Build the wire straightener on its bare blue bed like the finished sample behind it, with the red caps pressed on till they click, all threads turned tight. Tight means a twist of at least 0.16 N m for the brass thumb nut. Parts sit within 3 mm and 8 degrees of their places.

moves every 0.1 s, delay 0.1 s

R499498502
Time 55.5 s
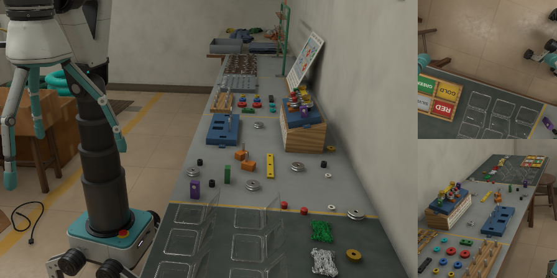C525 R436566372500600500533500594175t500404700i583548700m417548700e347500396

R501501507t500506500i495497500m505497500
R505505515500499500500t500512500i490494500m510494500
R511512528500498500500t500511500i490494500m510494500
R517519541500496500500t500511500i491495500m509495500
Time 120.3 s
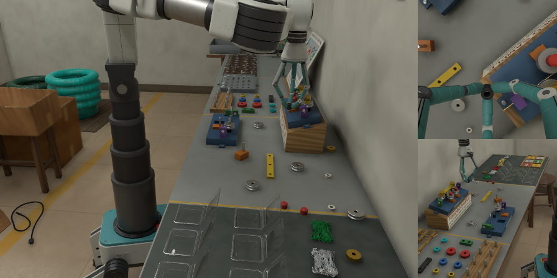C525 R561598520500600500598500520012t500488698i510506699m489507699e522525437

R455511554
R455511553501502500500e511512534
R455511553
R455512553501502500500
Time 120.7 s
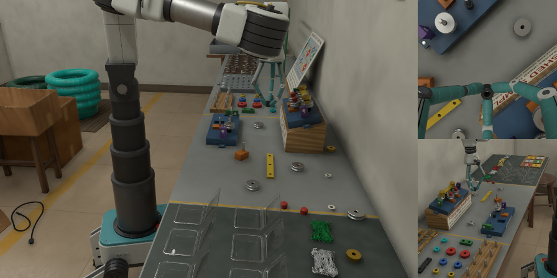C525 R547602539499600500598501518012t500488698i510506699m489507699e527530449

R455511553
R455512553
R456511553501501500500
R458513550
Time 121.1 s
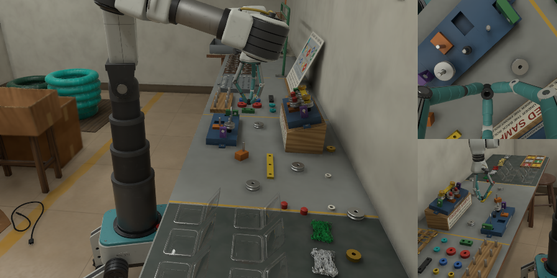C525 R532606557499600501599501516012t500488698i510506699m489507699e529536465

R462513545500502500500
R471514534500501500500
R481513522e498508521
R490509511
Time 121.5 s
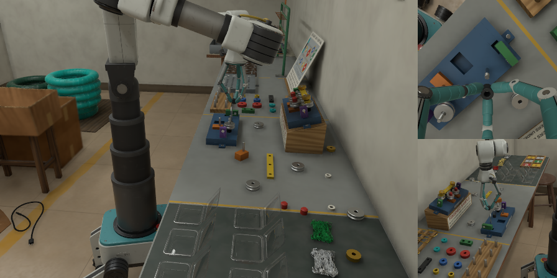C525 R522611570499600501599501515012t500488698i510506699m489507699e529540478

hold
hold
Rt500511496i483491492m517491493
hold
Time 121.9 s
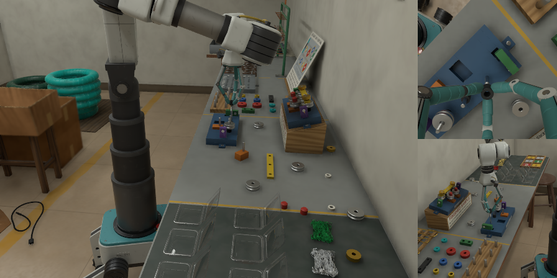C525 R521612571499600501599501515012t500488698i510506699m489507699e529541479

hold
R499500500
R499502500
R499503500
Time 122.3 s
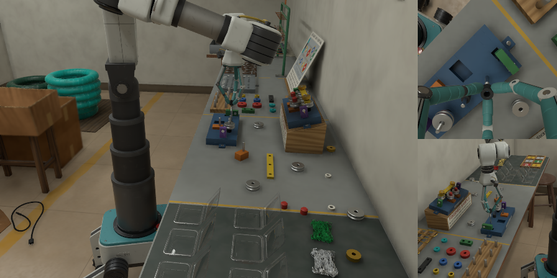C525 R521613570499600501599501515012t500487698i510506698m489507699e529541478

R499505500
R499506501
R499509501
R499514501
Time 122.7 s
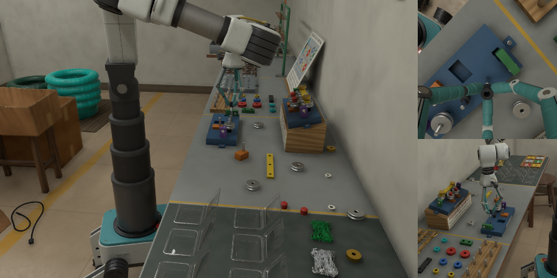C525 R521615570499600501599501515012t500487698i510506698m489507699e529542478

R499520501
R499526500
R499529501
R499527500
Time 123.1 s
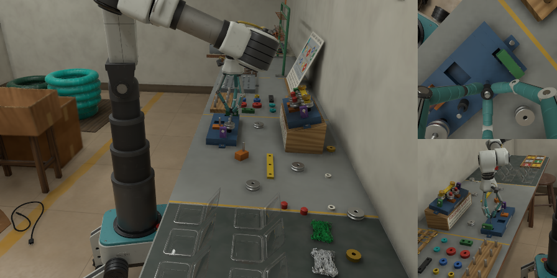C525 R521623570499600501599501515012t500488698i510506698m489507699e527546478

R499521500
R499513500
hold
hold
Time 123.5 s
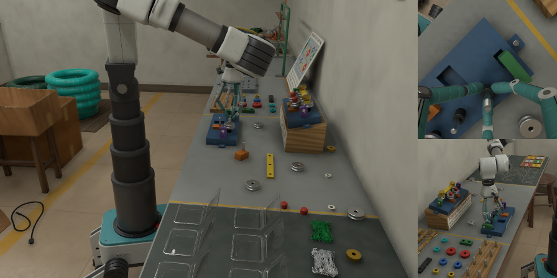C525 R521629570499600501599501515012t500487698i510506698m489507699e526549478

hold
R499499501t500508497i487493495m513493495
R499497501t500503500i496498499m504498499
R499488501t500499500i501500500m499500500
R499478500t500499500i501501500m499501500
R500467497t500498500i501501500m499501500e508482495
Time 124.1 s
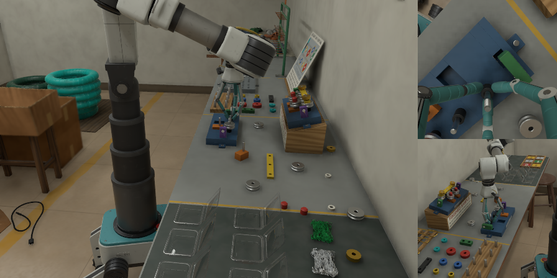C525 R521627570499600501599501515015t500486699i512507699m488508699e526548478

R500463493500499500500t500498500i501501500m498501500
R500464487500495500500t500494500i505503500m495503500
R500469481500490500500t500489500i511506499m490505500
R500475473499484500500t500484500i516508499m486507500
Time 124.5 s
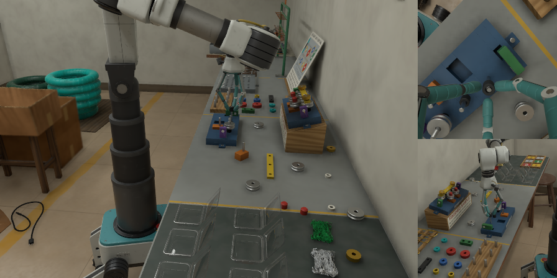C525 R521616568499600501598500518027t500481699i518512700m484510699e529541474

R502481466499480499500i515508499m488506500
R502489458499474500500i506503500
R503495451500468500500t500498501i499499501
R503499444499460500500
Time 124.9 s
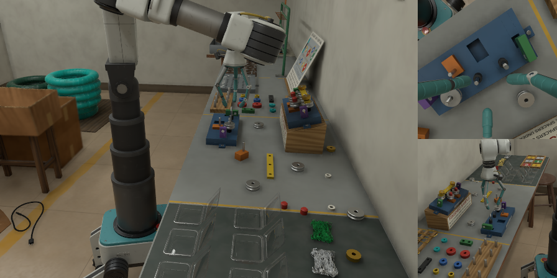C525 R522610556500600501591500541057t500467699i533519699m471517699e528536461

R503502440499454499500e488481440
R504503439499451499500e484479439
R504504438499450500500e479479438
R504504437499450500500e474481439
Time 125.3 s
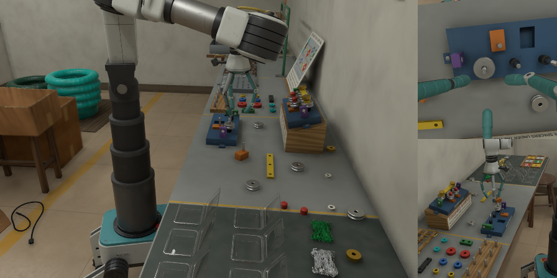C525 R523611535500600501558499581056t500466700i530517700m470517699e523530441

R503505438499452500500e470482440
R502508442499458500500
R502511449499464500500
R503515458499472499500
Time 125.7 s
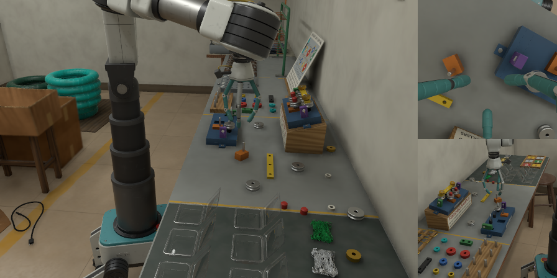C525 R524613514500600501509499600056t500466700i530517700m470517699e513525423

R502520466499478500500
R501526475499486500500
R500530483499492500500
R500530491
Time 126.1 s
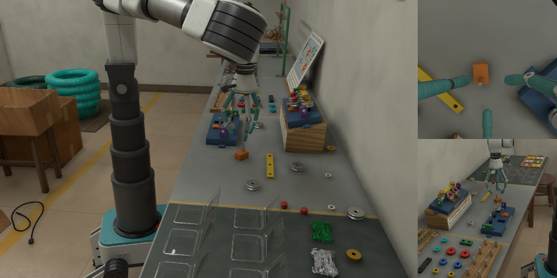C525 R525620503500600500484500599056t500466700i530517700m470517699e506526416

R500526496
R499517499
hold
hold
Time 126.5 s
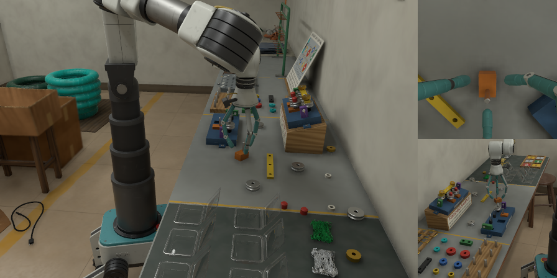C525 R525629501500600500482500598056t500466700i530517700m470517699e505529416

hold
R499499501
hold
R499502501t500506500i495497500m504498501
R499507501t500512500i490494500m509495501
R499510501t500513500i489494500m510494500
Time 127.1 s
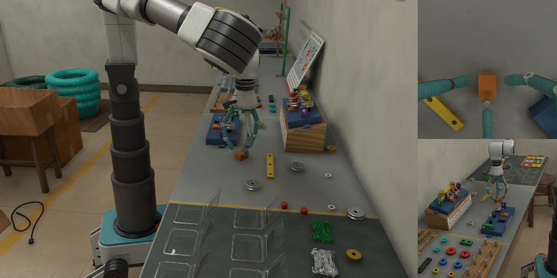C525 R525629501500600500483500598049t500470700i527515700m473516700e505530416

R500508501t500502499i497499499m503498499
R500505501t500507498i491495497m509495497
Rt500511496i486492495m514492495
Rt500507499i492495498m508495498
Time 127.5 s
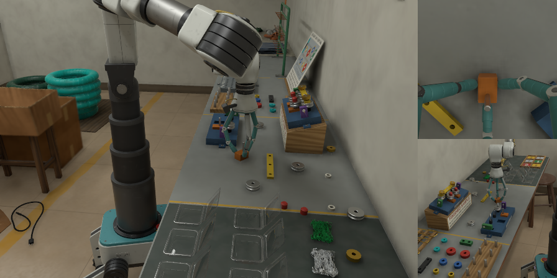C525 R525632501500600500483500598030t500479699i519511699m481511698e505531417

Rt500507499i491494498m509495498
Rt500509498i489492497m510494497
Rt500510497i487491496m512493496
Rt500512497i485490495m514492496
Rt500513496i484489494m516491495
Rt500514495i483488493m516491494
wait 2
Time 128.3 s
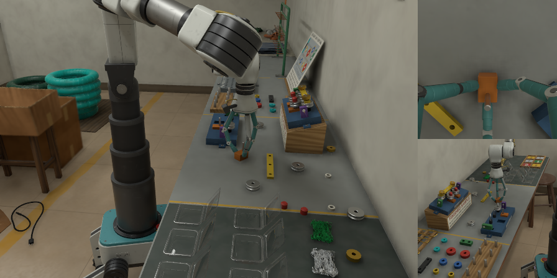C525 R525632501500600500483500598027t500480698i518511698m483510698e505531417

hold
R498491501
R498482503e500490496
R497472508500501500500e503486498
R496467515500503500500e508486504
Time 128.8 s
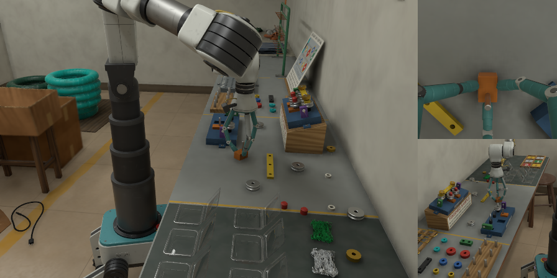C525 R525630501500600500483500598027t500480698i518511699m483510698e506529417

R493466525500506500500
R490468533500510500500
R487471544500515500500
R486473552500520500500
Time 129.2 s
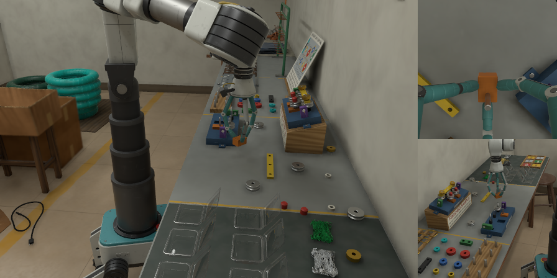C525 R523619509500600500490500600027t500480698i518511699m483510698e512527423

R484475558500524500500
R483476561500526500500i483487493m515491495e530505553
R482477562500527500500e528505558
R483477562500528500500e525504560
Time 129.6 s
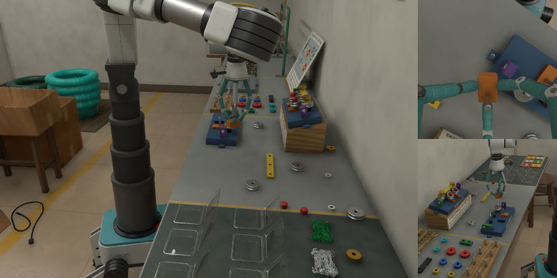C525 R518611528500600500518500598027t500480698i518511699m483510698e523529441

R483479559500526500500e521503558
R484482555500524500500e516503555
R486488548500519500500e511504549
R487494542500516500500e507506542
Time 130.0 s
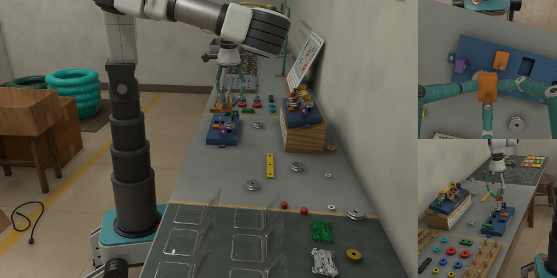C525 R514605548500600499546501589027t500480698i518511699m483510698e530531461

R489502536501512500500e503509535
R491510530501509500500e501510527
R493519524501507500500e498515521
R494526519t500513496i484486493
